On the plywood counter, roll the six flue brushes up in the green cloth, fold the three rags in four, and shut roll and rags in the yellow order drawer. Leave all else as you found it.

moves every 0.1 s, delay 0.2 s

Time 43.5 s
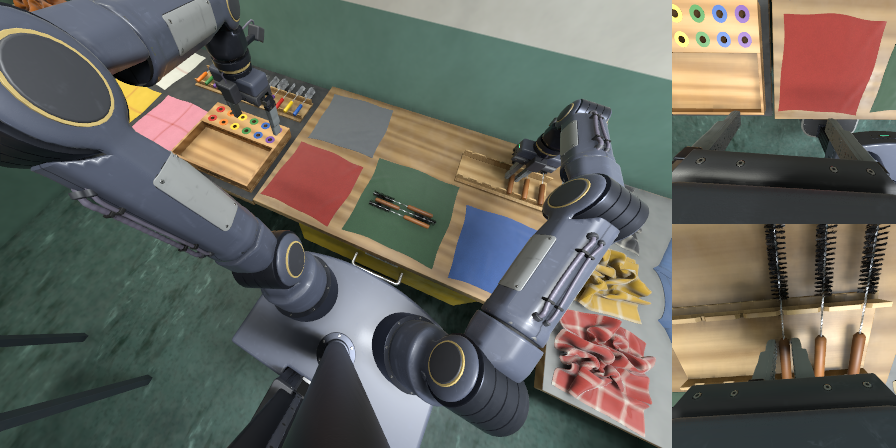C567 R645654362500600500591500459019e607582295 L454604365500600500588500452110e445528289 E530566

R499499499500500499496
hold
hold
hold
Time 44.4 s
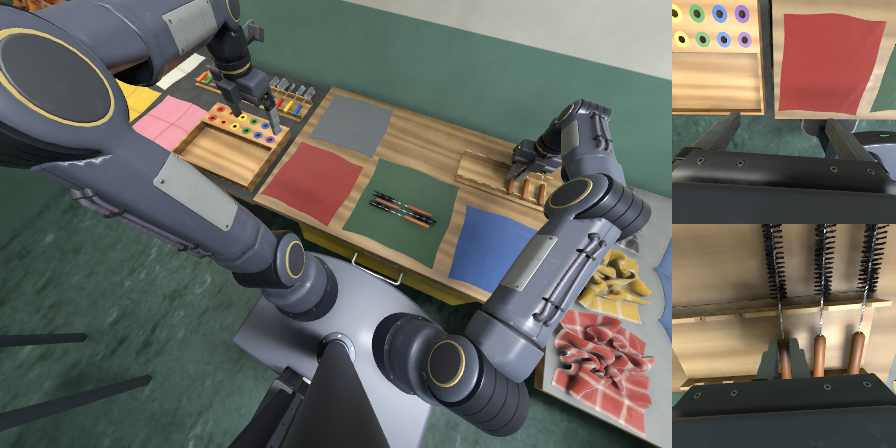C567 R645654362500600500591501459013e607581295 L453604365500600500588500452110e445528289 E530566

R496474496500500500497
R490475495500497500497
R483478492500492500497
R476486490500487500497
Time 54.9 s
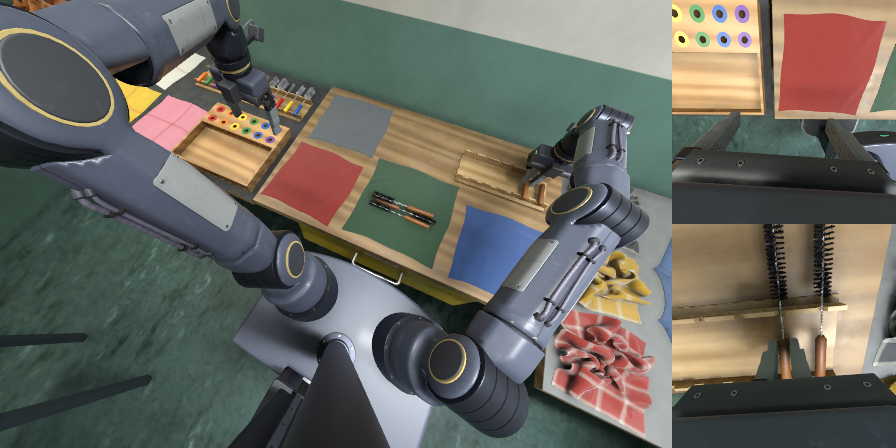C567 R655654358500600500591500459014e611586293 L453604365500600500588500452110e445528289 E530566

R500499499500500500497
R500499499500500500497
R500499499500500500497
R499499499500500500506
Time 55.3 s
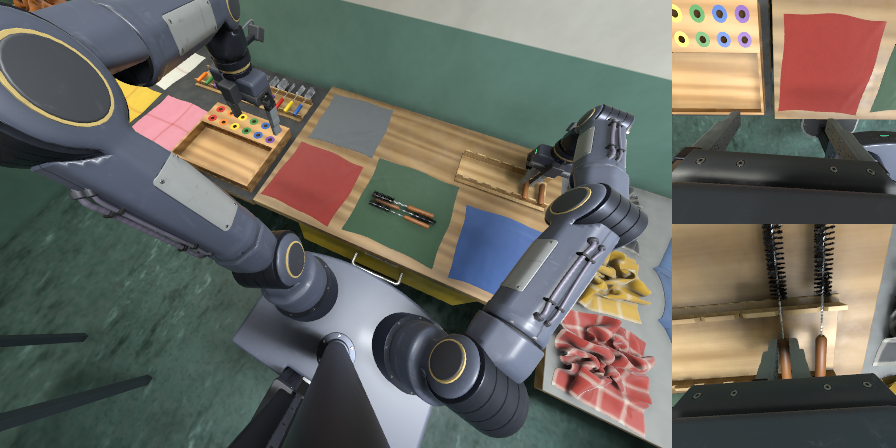C567 R655654358500600500591500459013e611586293 L453604365500600500588500452110e445528289 E530566

hold
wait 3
R500494498
R499487497
R498479496
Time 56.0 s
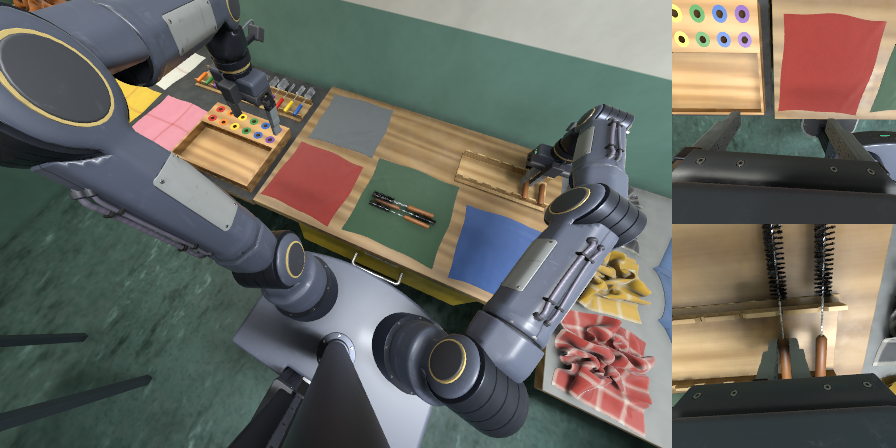C567 R655654358500600500591500459013e611586293 L453604365500600500588500452110e445528289 E530566

R496475496
R490474494501497499500
R482478492501493498500
R473485490501488497500
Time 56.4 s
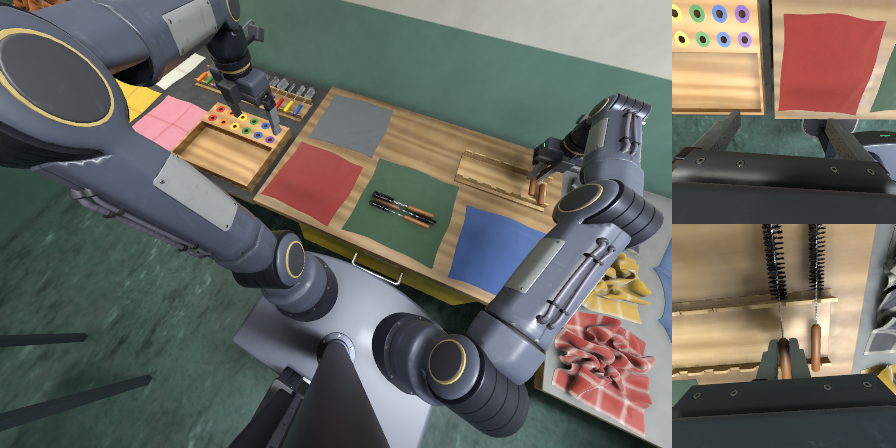C567 R653645356501600500592500460013e610578291 L453604365500600500588500452110e445528289 E530566

R466494489502484497500
R461498488502482496500
R460500487502482496500
R459501488502482496500
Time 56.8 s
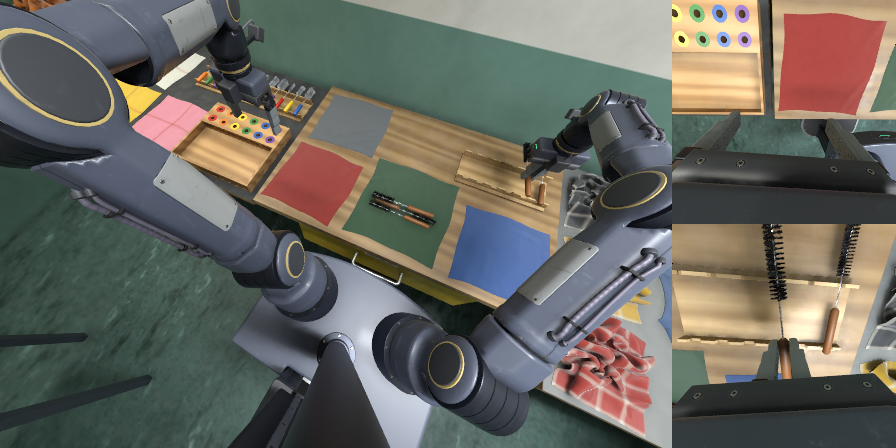C567 R640641352505600504598495480013e604559282 L454604365500600500588500452110e445528289 E530566

R460501488502482496500
R459501488502481496500
R459500487502482496500
R460500487502482495500
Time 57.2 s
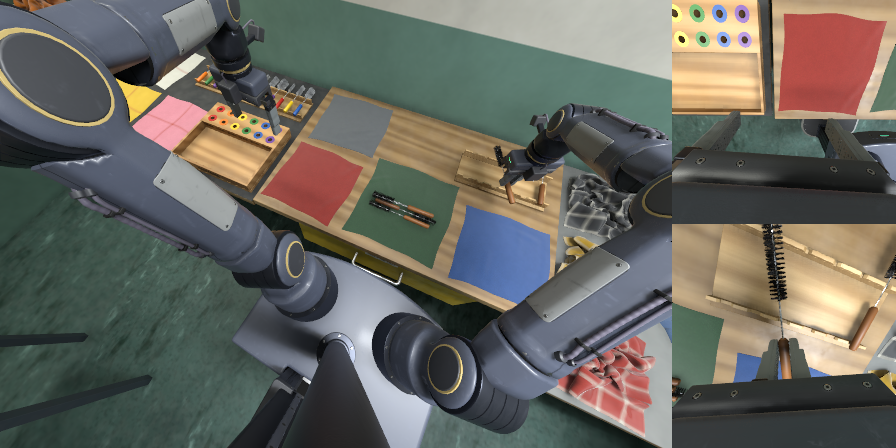C567 R624642347510599509599489507013e598548275 L454604365500600500588500452110e445528289 E530566

R460500488502482495500
R460501488502482496500
R460501488502482496500
R460500488502482496500
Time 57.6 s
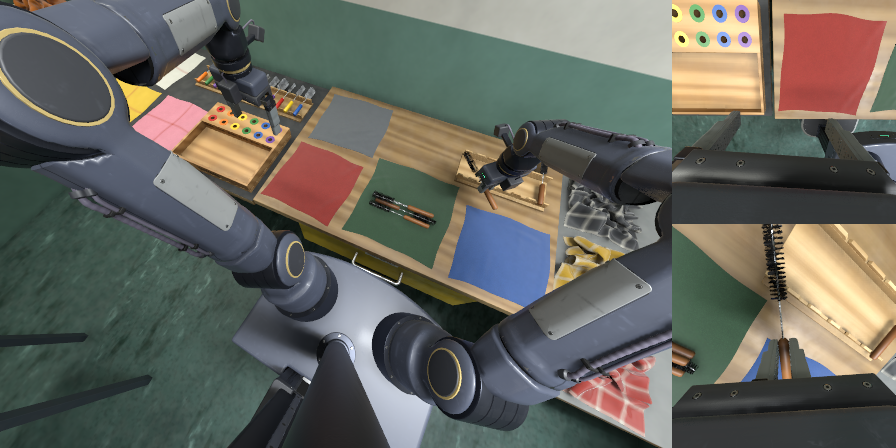C567 R607642342514598515593482532013e592540269 L454604365500600500588500452110e445528289 E530566

R459500488502481496500
R460500488502482496500
R459500488503482496500
R458501488503482496500
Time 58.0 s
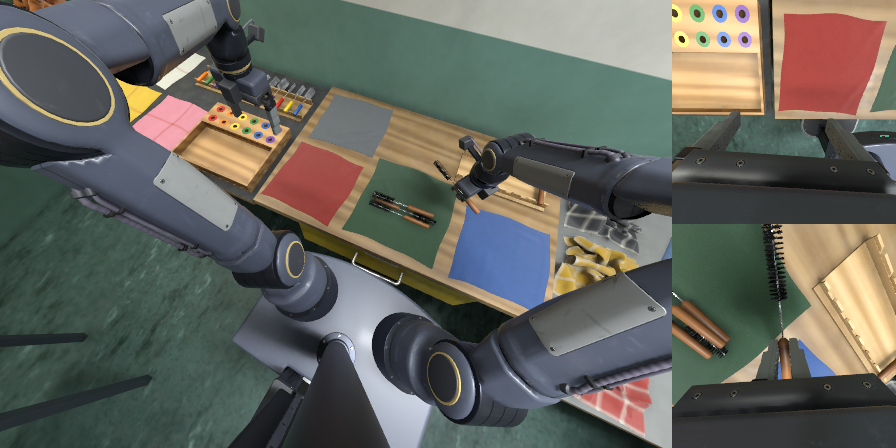C567 R590642338515596522580475554013e587536264 L454604365500600500588500452110e445528289 E530566

R459501488502481495500
R460501488502482495500
R460501489502482496500
R463502490502483496500
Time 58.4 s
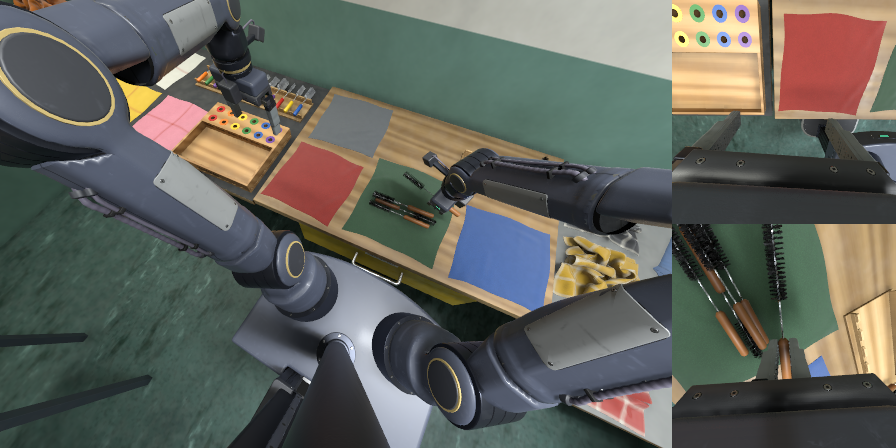C567 R573643333515594530561468572013e580532262 L454604365500600500588500452110e445528289 E530566

R470505491502485497500
R479514493501490498500
R487521495501495499500e488505517
R494521497e488506517
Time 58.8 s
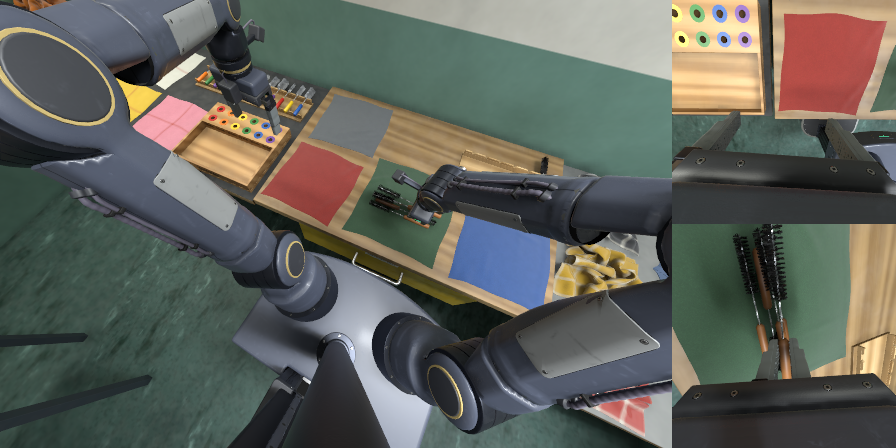C567 R560646329512593535543463583013e574531263 L454604366500600500588500452110e445528289 E530566

R498518498
R500512499
R501506499
R501502499
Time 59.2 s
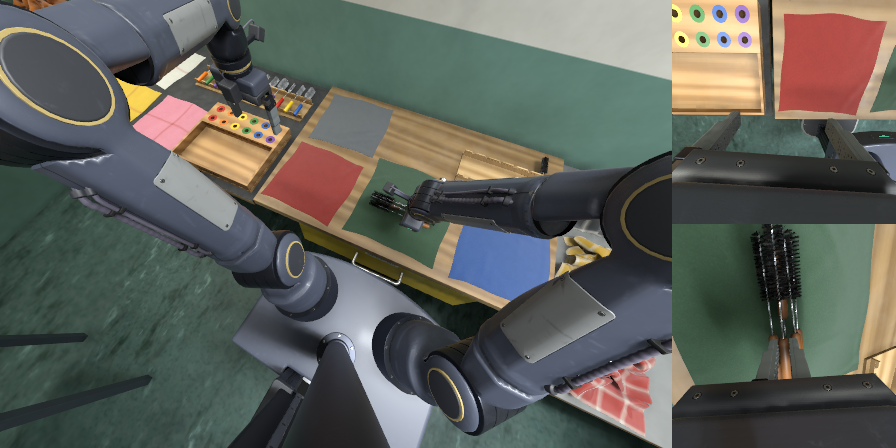C567 R558654329512593536541463583013e569534269 L454604366500600500588500452110e445528289 E530566

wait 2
R500499499
R500499499500500500510
R500499499500500500505
hold
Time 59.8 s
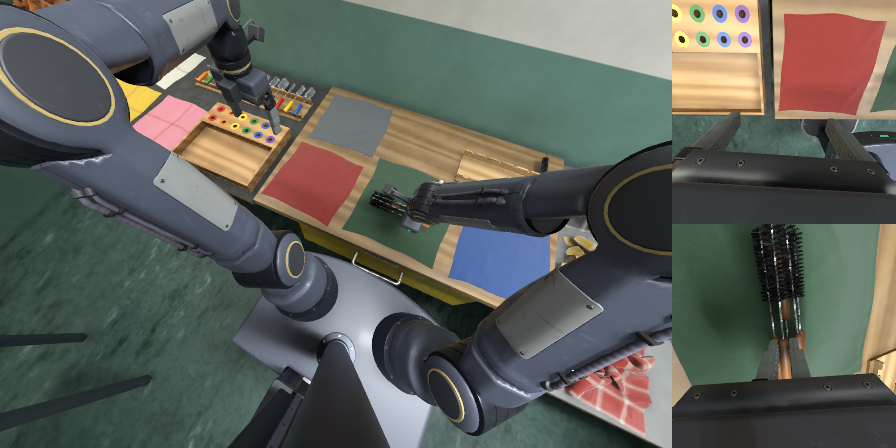C567 R558654329512593536541463583013e568534270 L454604365500600500588500452110e445528289 E530566

hold
hold
hold
R500494499
R501487499
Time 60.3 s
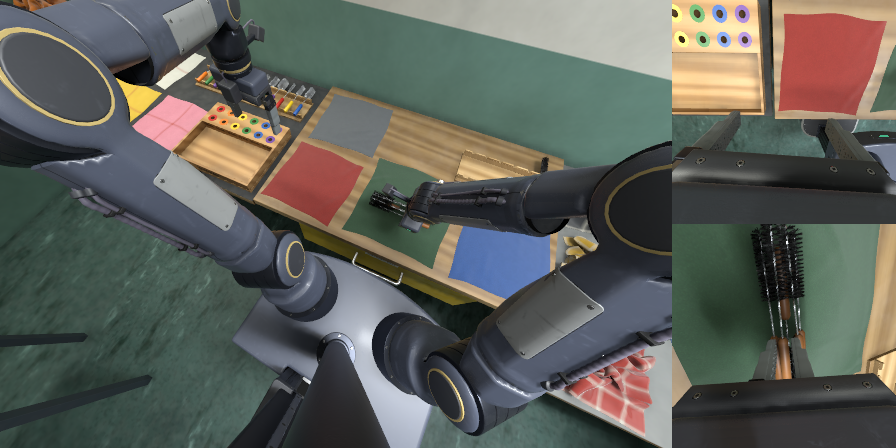C567 R558654329512593536542463583018e569534270 L454604366500600500588500452110e445528289 E530566

R503479499
R507477500500501500500
R517480502500506502500
R529488505499512503500
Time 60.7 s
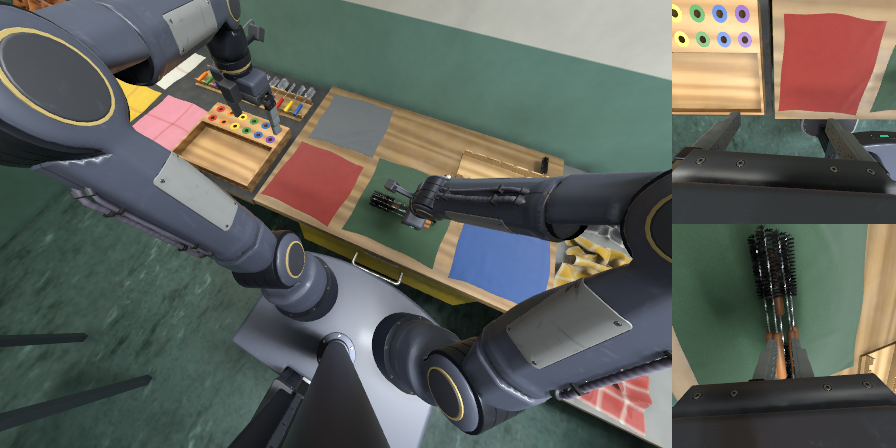C567 R559647329512593536542463583018e574532264 L454604366500600500588500452110e445528289 E530566

R538495507499516504500
R542498508499517505500
R545499508499518505500
R544500508500518505500
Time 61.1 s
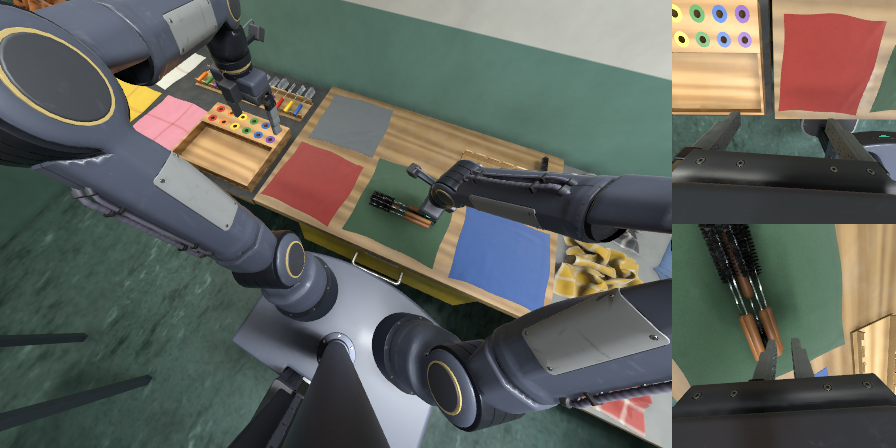C567 R574644332514594531560467573018e582533261 L454604366500600500588500452110e445528289 E530566

R544500508500518505500
R545500508499517504500
R544500508499517504500
R544500508499517505500
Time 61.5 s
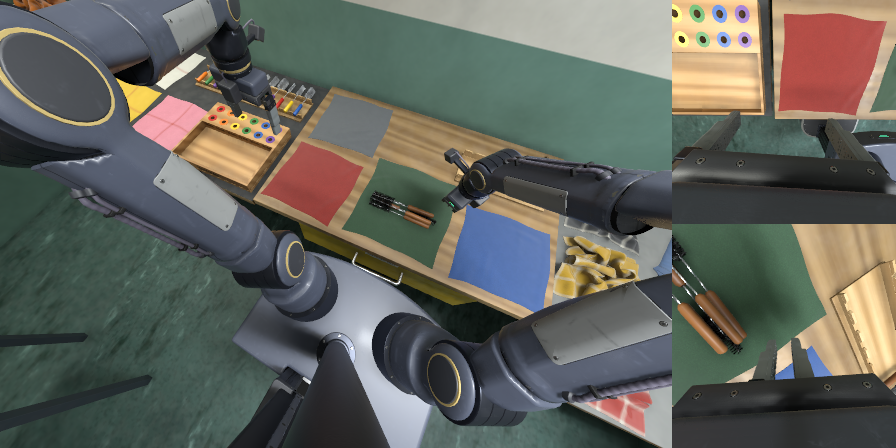C567 R592644337514595527579473555018e589536263 L454604365500600500588500452110e445528289 E530566

R544499508499518505500
R544499508499518505500
R543499508500517504500
R544500508500517504500
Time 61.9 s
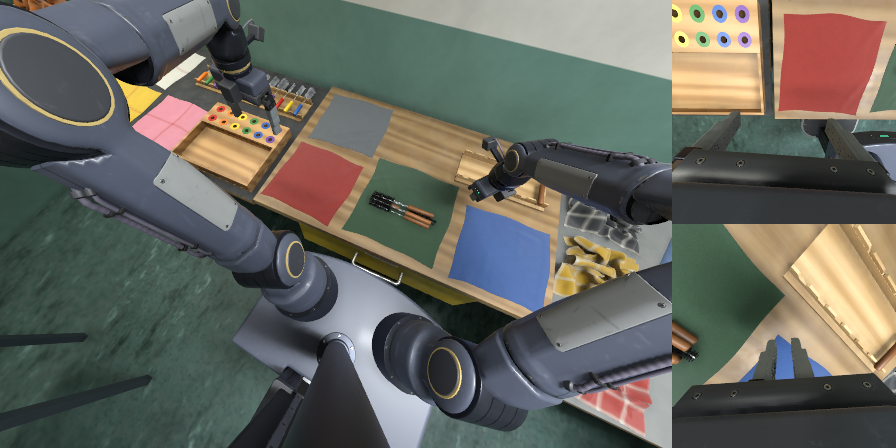C567 R611644340513597521592480533018e595540266 L454604365500600500588500452110e445528289 E530566

R544500508499517504500
R545500508499518505500
R544499508499518505500
R543499508499518504500
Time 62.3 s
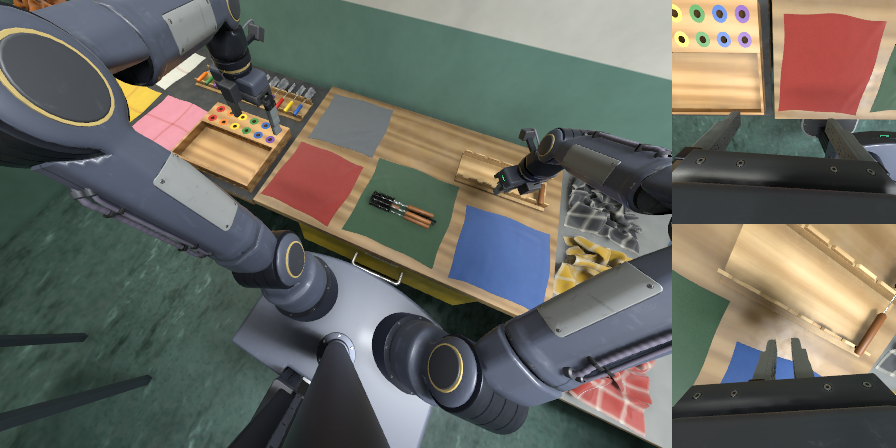C567 R629644344512598517599487509018e602547270 L454604365500600500588500452110e445528289 E530566

R542500508499517504500
R542500509500517505500
R542499509500517504500
R541499508500516504500
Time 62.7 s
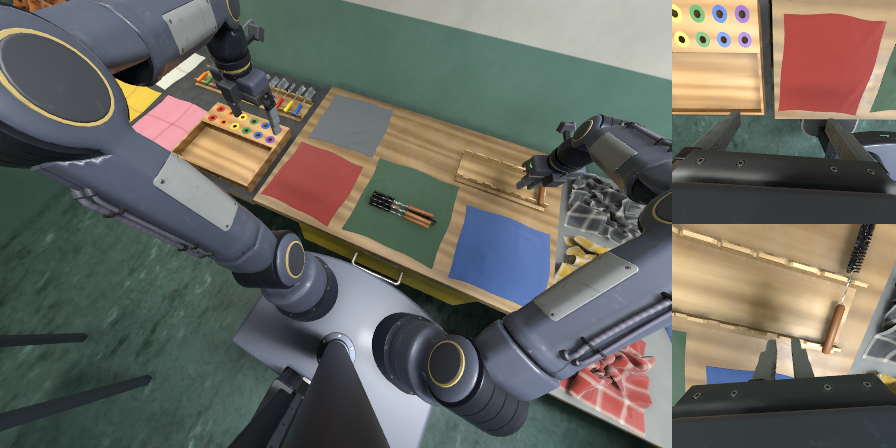C567 R647644349508599512599494484018e608557277 L454604365500600500588500452110e445528289 E530566

R535499507499514503500
R529499506500512503500
R520499504500508502500
R514499502500506501500
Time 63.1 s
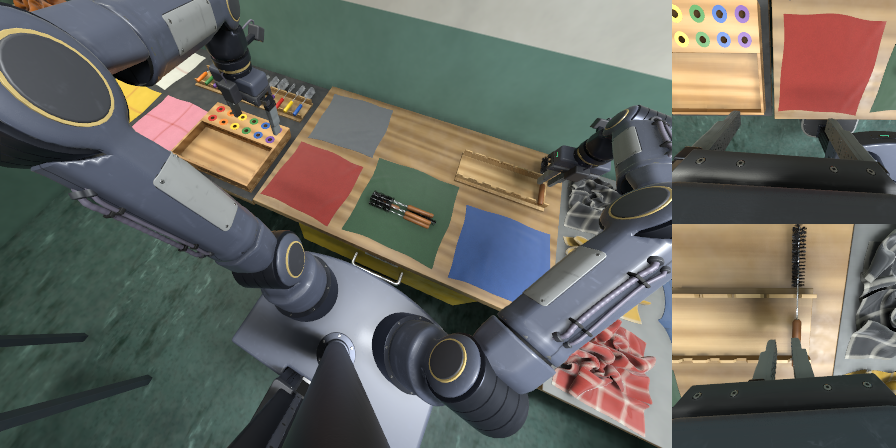C567 R662644352505599510593499464018e614572284 L453604365500600500588500452110e445528289 E530566

R507499501
hold
hold
hold
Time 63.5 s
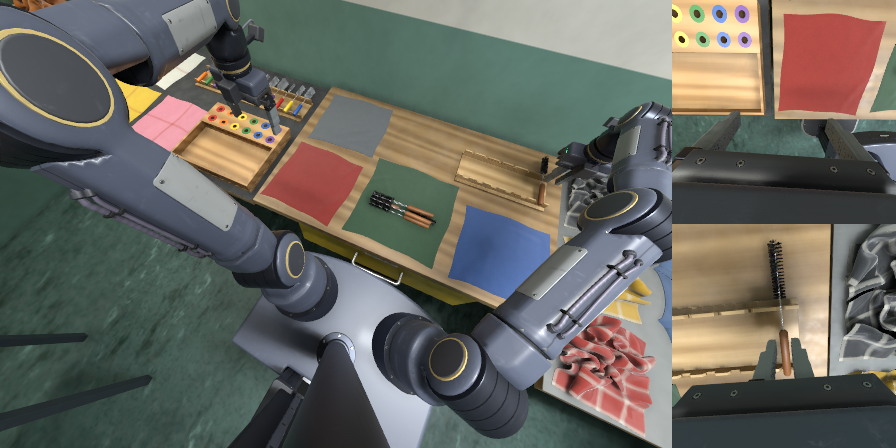C567 R666645353504599509591500459018e615578286 L453604365500600500588500452110e445528289 E530566

R500503499500500500512
R500507499
R499512499
R499514499
R500515499
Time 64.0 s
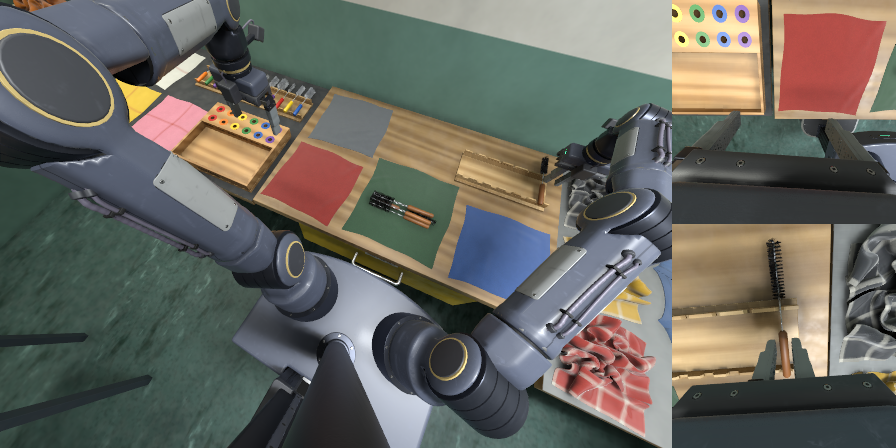C567 R666647353504599509591500459030e615579286 L453604365500600500588500452110e445528289 E530566

R500515499
R499511499
R499507499
hold
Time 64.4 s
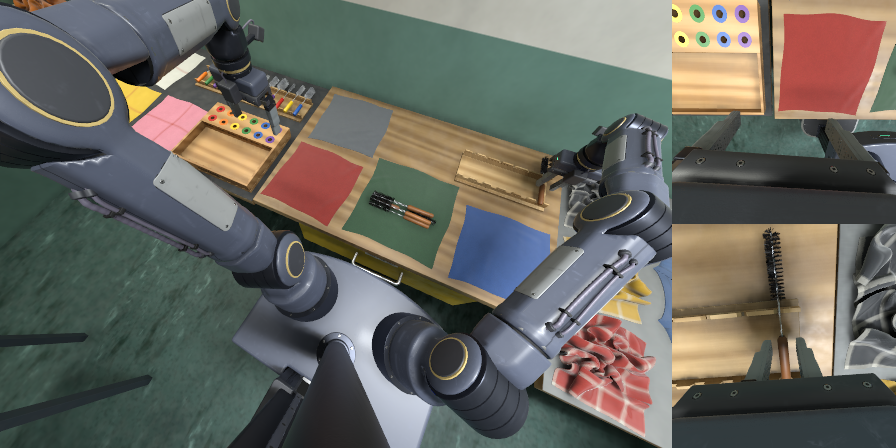C567 R666653353504600509591500459030e616581287 L453604365500600500588500452110e445528289 E530566

hold
hold
R500499499500500500496
hold
hold
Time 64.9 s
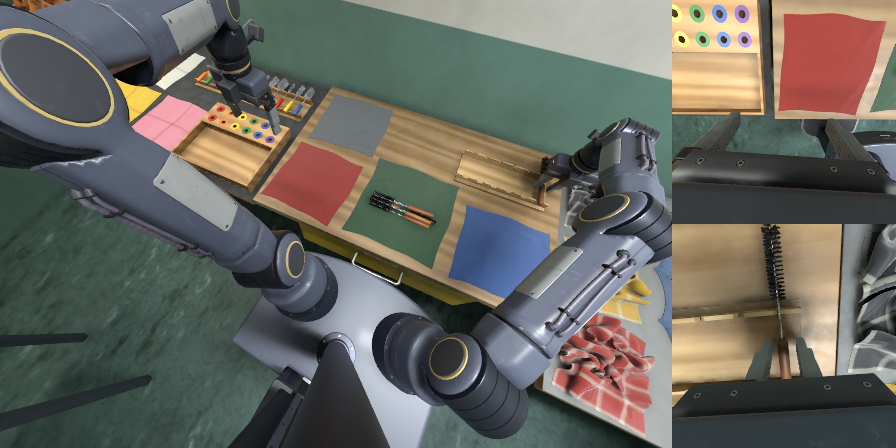C567 R666654353504599509591500459030e616581287 L453604365500600500588500452110e445528289 E530566

R499499499
R499499499501500500496
hold
R500499499500500500496
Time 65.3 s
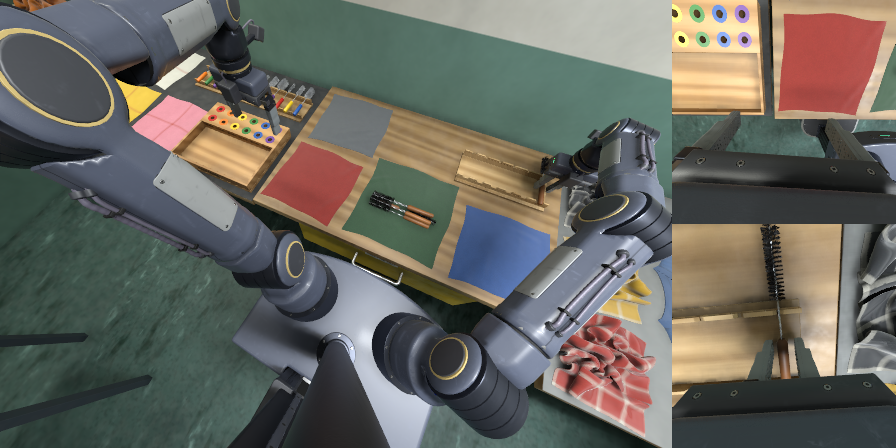C567 R666654353504599509591500459022e616581286 L453604365500600500588500452110e445528289 E530566

hold
R499500499500500500496
hold
R500499499500500500496
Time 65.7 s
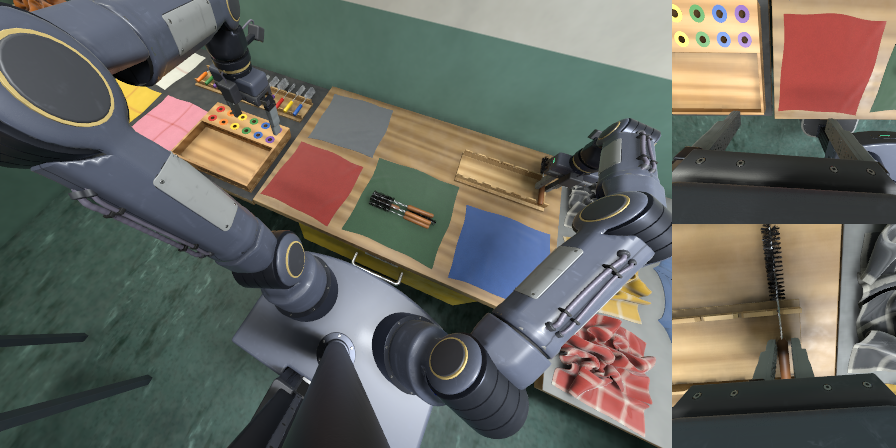C567 R666654353504599509591500459014e616581286 L453604365500600500588500452110e445528289 E530566

R500499499
R499499499500500500497
R499499499500500500497
R500499499500500500497
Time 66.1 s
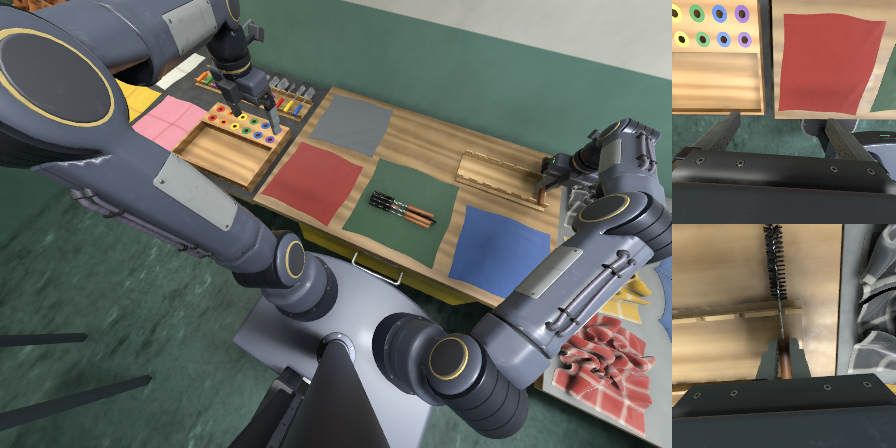C567 R666655353504599509591500459013e616581286 L453604365500600500588500452110e445528289 E530566

R500499499500500500497
R500499499500500500506
hold
hold
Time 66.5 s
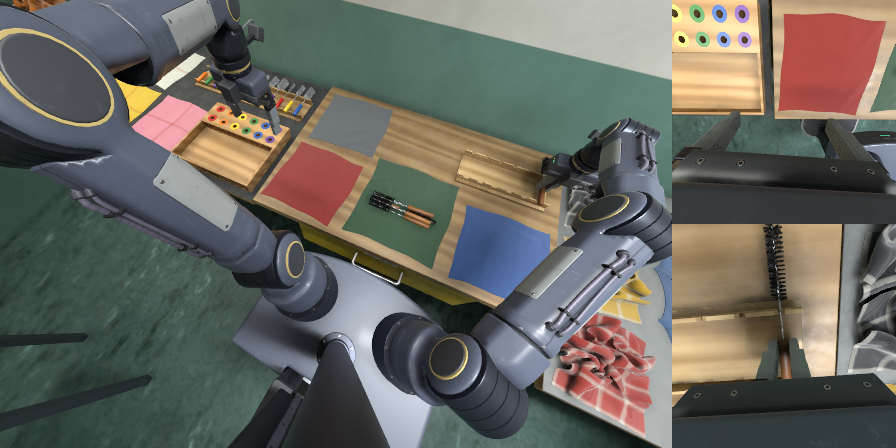C567 R666654353504599509591500459013e616581287 L453604365500600500588500452110e445528289 E530566

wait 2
R499494498
R499488498
R498480497
R496476497
R490475495500502500500
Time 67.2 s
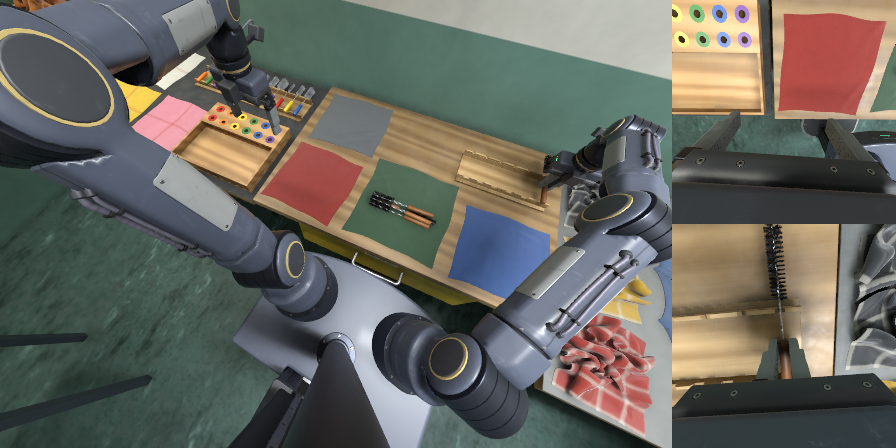C567 R666650353504599509591500459013e616579286 L453604365500600500588500452110e445528289 E530566

R482478494500506500500
R472484495500511501500
R463491494500515501500
R457496494499517501500
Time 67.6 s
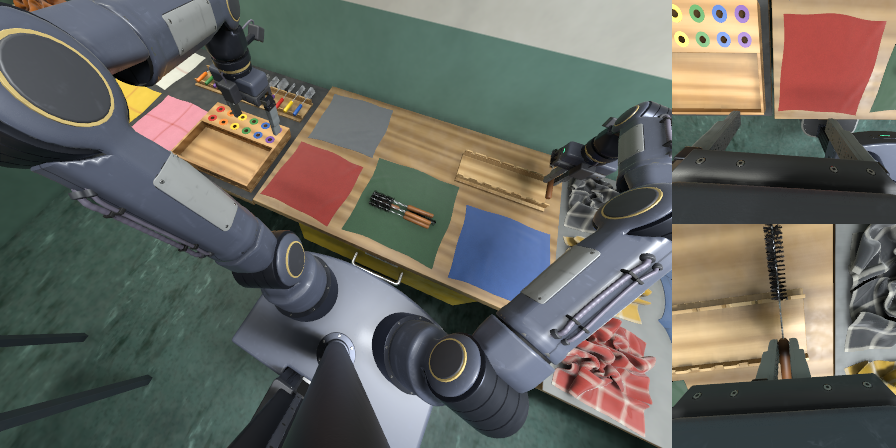C567 R659641351505599509587500451013e612568282 L453604365500600500588500452110e445528289 E530566

R454497493499518501500
R454499494500518502500
R455499493500518502500
R455499493499518501500
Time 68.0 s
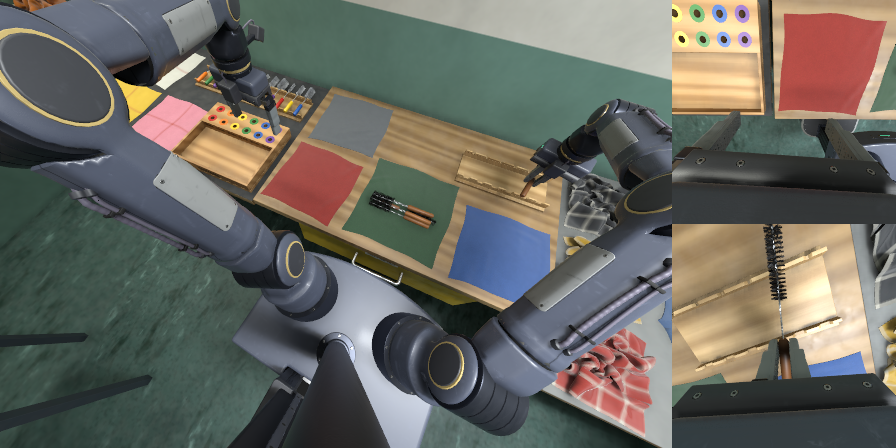C567 R641640348505600507572501431013e603555279 L454604365500600500588500452110e445528289 E530566

R455499494499517501500
R454499494500518501500
R455499493500518502500
R455499493499518502500
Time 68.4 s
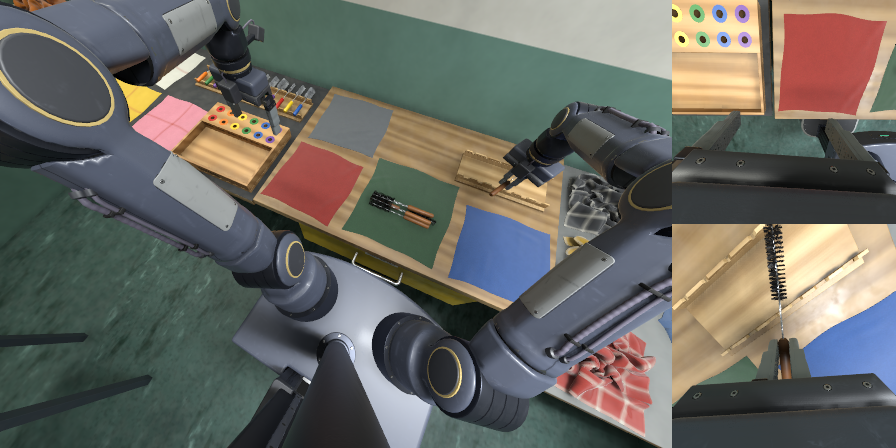C567 R621640346506600505552502415013e593546277 L454604365500600500588500452110e445528289 E530566

R455499494499517501500
R455498494500517501500
R454499493500518501500
R454499493500518501500
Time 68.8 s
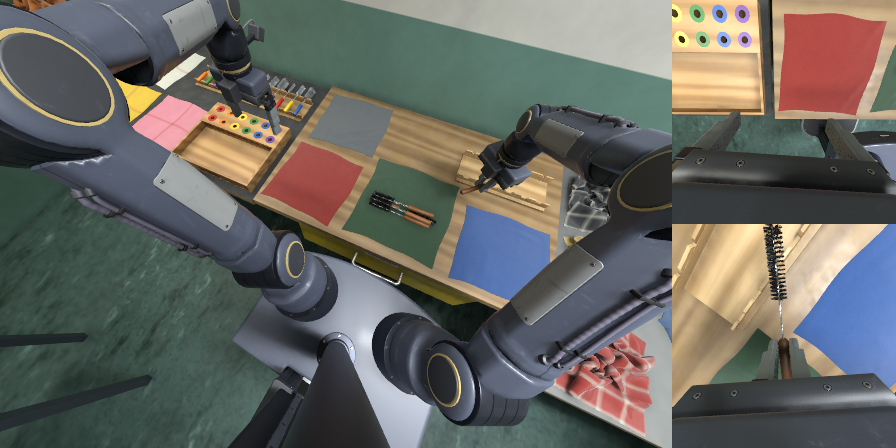C567 R603640343505600503529502404013e583541276 L454604365500600500588500452110e445528289 E530566

R455499494499518501500
R455499494499518502500
R455499493500518502500
R454499493500518501500
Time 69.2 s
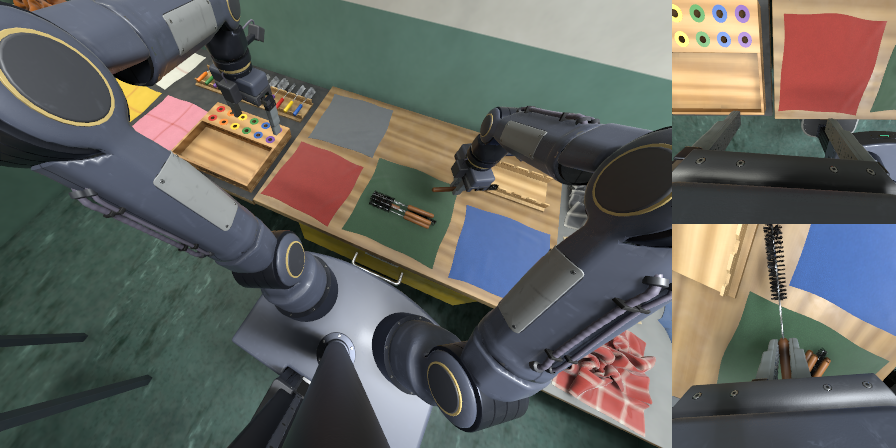C567 R584640341504600501503501400013e572538275 L454604365500600500588500452110e445528289 E530566

R455499494500518501500
R455499494499518501500
R457499493499517502500
R460501494500517502500
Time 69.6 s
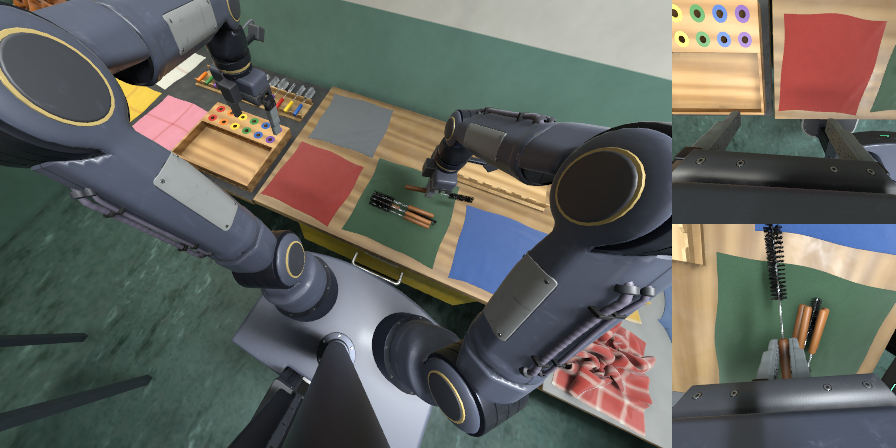C567 R565640338503600500477501403013e561536274 L454604365500600500588500452110e445528289 E530566

R467506495500515501500
R477514496500510500500
R487520497
R495521498
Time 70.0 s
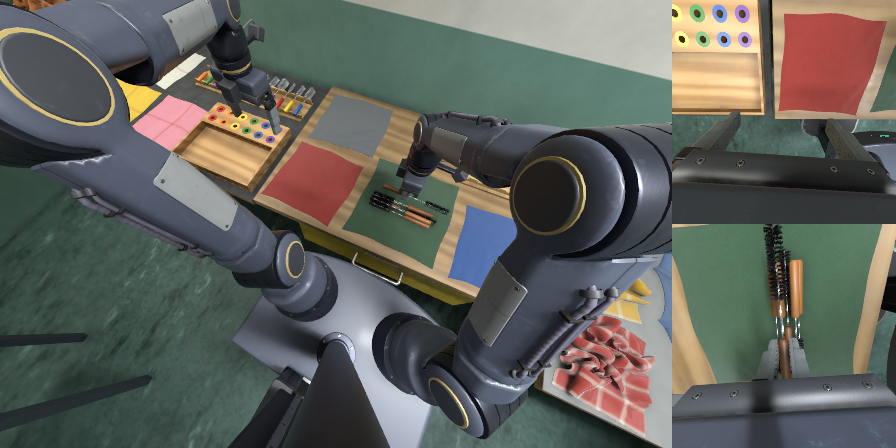C567 R551643336502600499457500410013e553536275 L454604365500600500588500452110e445528289 E530566

R499517499
R501511499
R501506499
hold
